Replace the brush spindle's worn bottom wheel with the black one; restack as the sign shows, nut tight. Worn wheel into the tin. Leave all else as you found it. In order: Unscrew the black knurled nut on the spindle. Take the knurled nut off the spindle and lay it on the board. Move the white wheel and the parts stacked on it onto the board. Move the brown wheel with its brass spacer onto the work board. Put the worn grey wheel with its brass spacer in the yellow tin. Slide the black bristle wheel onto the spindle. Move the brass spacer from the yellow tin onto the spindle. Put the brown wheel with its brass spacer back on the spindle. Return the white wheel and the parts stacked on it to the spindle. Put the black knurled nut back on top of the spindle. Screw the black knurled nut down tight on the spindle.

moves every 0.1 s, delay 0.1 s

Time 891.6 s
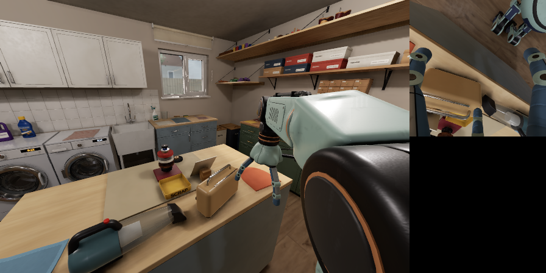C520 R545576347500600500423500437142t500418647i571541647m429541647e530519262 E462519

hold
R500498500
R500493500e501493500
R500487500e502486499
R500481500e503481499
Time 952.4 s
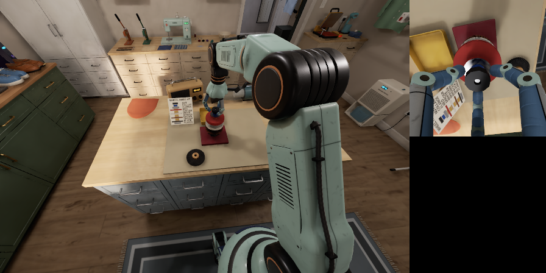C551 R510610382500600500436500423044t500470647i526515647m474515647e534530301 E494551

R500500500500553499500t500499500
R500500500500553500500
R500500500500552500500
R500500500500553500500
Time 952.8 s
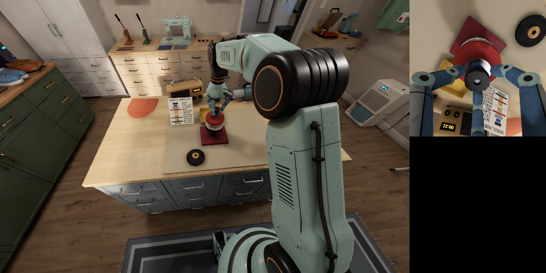C551 R510610382500600500400500501046t500469647i526515647m473516647e534530301 E494551

R500500500500554500500
R500500500500552500500
R500500500500553500500
R500500500500553500500
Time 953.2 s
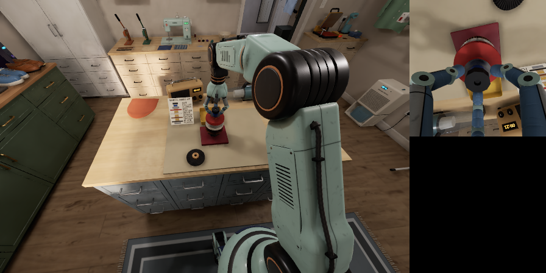C551 R510610382500600500430500572046t500469647i526515647m473516647e534530301 E494551

R500500500500553500500
R500500500500553500500
R500500500500553500500
R500500500500553500500
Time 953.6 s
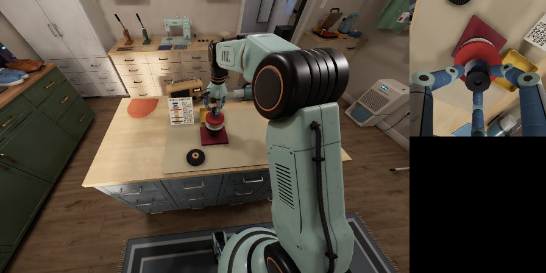C551 R510610382500600500503500600046t500469647i526515647m473516647e534530301 E494551

R500500500500553500500
R500500500500553500500
R500500500500554500500
R500500500500553499500
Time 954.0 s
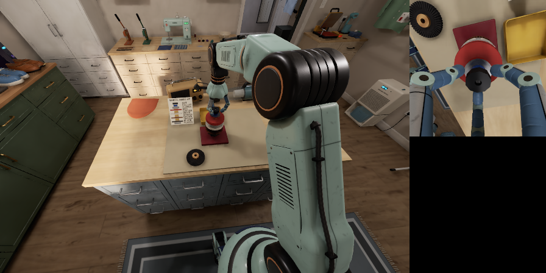C551 R510610382500600500573501569046t500469647i526515647m473516647e534530301 E494551

R500499500500553499500
R500500500501552500500
R500500500501553500500
R500500500500553500500
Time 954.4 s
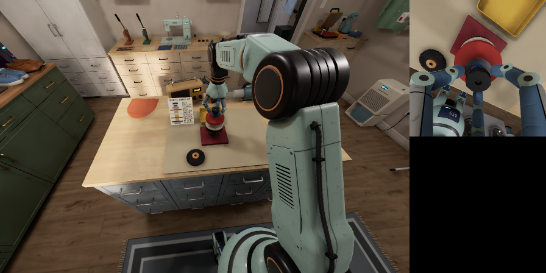C551 R510610382500600500600500506046t500469647i526515647m473516647e534530301 E494551

R500500500500553500500
R500500500500552500500
R500500500500548500500
R500500500500530500500
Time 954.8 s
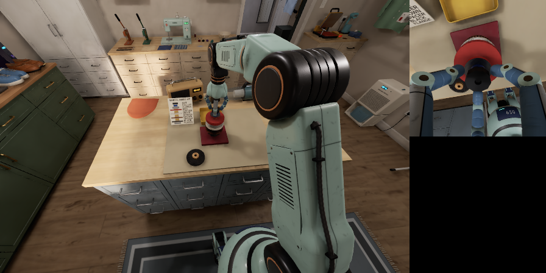C551 R510610382500600500575500434046t500469647i526515647m473516647e534530301 E494551

R500500500500512500500
hold
hold
hold
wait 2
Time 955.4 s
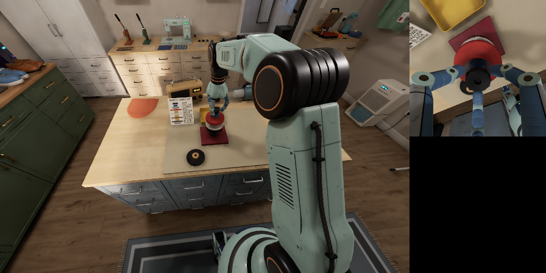C551 R510610382500600500561500421046t500469647i526515647m473516647e534530301 E494551

R500501501
hold
R500500500
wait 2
Rt500505500i495497500m504497500
hold
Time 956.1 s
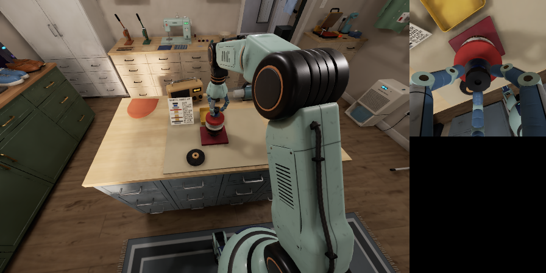C551 R510610382500600500561500421046t500469647i526515647m473516647e534530301 E494551

Rt500505500i495497500m504497500
Rt500505500i499500500m504498500
Rt500501500m504498500
Rt500502499i496497498m503499499
Rt500506498i490494496m507496497
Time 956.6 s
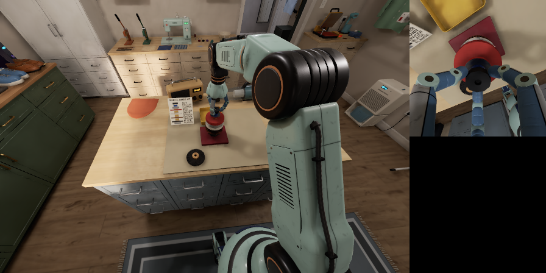C551 R510610382500600500561500421036t500474647i523513647m478513647e534530301 E494551

Rt500508497i487493495m509494496
R500500500500487500500i488493495
R500500500500466500500m509495496
R500500500500451500500i490493496m510496496
R500500500500447500500t500508497m511496496
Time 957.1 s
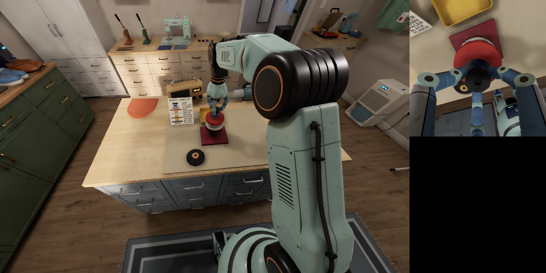C551 R510610382500600500578500438034t500475646i521513647m478512647e534530301 E494551

R500500500500445500500t500509497i488492495m512495495
R500500500500445500500t500510496i487491494m513494494
R500500500500446500500t500511496i486490494m514493494
R500500500500446500500
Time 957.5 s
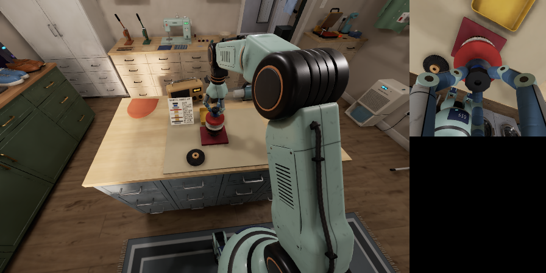C551 R510610382500600500599500514034t500475646i521513647m478512646e534530301 E494551

R500500500500446500500
R500500500500445500500
R500500500499444500500
R500500500499445500500
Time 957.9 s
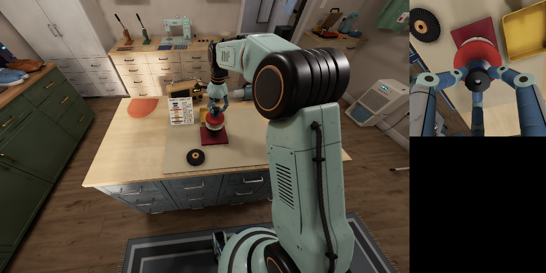C551 R510610382500600500549500587034t500475646i521513647m478512646e534530301 E494551

R500500500500446500500
R500500500500446500500
R499500500500446500500
R499500500500445500500
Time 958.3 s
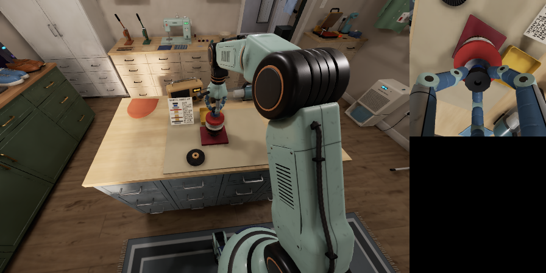C551 R510610382500600500471500596034t500475646i521512647m478512646e534530301 E494551

R500500500500444500500
R500500500500445500500
R500500500500446500500
R500500500500445500500
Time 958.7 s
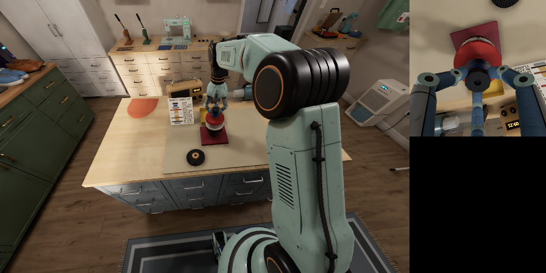C551 R510610382500600500415500553033t500475646i521512647m478512646e534530301 E494551

R500500500500445500500
R500500500500446500500
R500500500500446499500
R500500500500446499500
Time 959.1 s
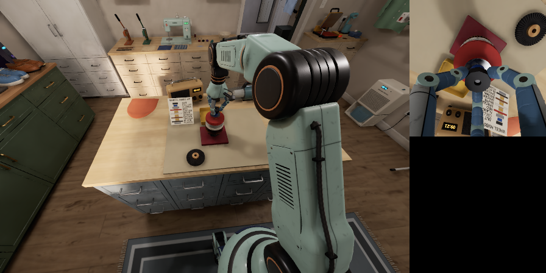C551 R510610382500600500403500474033t500475646i521512647m478512646e534530301 E494551

R500500500500446500500
R500500500500446500500
R500500500500444500500
R499500500500444500500
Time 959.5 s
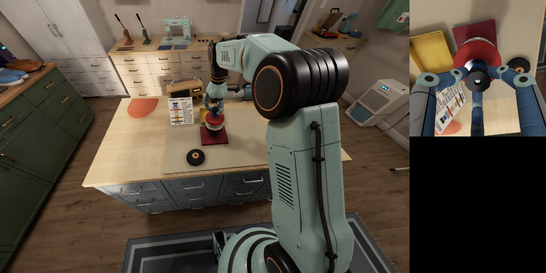C551 R510610382500600500452500412033t500475646i521512647m478512646e534530301 E494551

R500500500500457500500
R500500500500479500500
hold
Rt500509496i488492494m512495495
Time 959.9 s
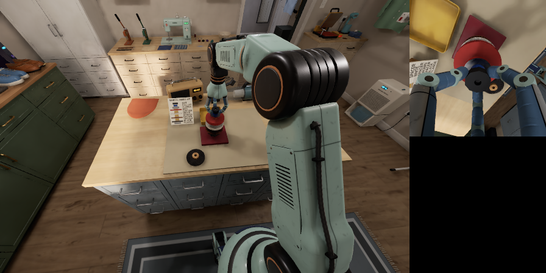C551 R510610382500600500510500401034t500475646i522512647m479512646e534530301 E494551

Rt500507497i491493495m509496496
R500498500
R500496500
R500496500i489494496
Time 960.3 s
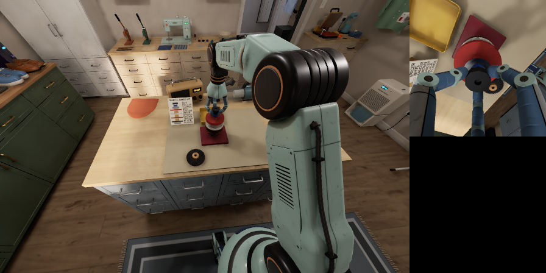C551 R510609382500600500510500400034t500475646i523512647m479513646e534530301 E494551

hold
hold
hold
R500490500
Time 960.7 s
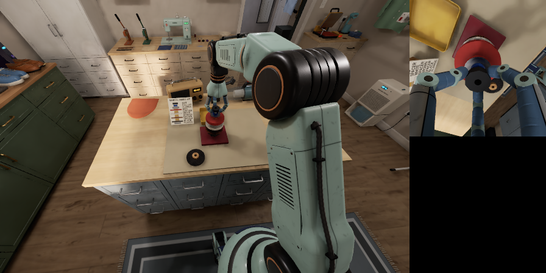C551 R510608382500600500510500400034t500475646i523512647m479513646e534530301 E494551

R501480500
R505474497500501500500
R511476493500503500500
R522496486500507500500m508495497
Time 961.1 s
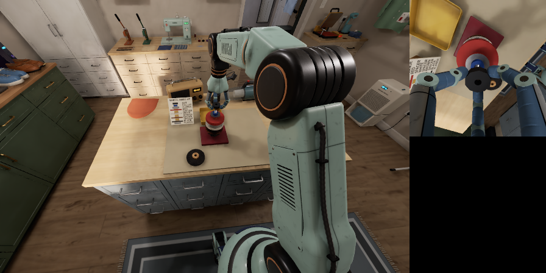C551 R511600382500600500509500400034t500475646i523512647m479513646e536527298 E494551

R530519481499510500500
R532531480499511500500
R530536480500511500500t500509497i487494495m509494496
R528540481500511500500t500510496i486493494m511493495
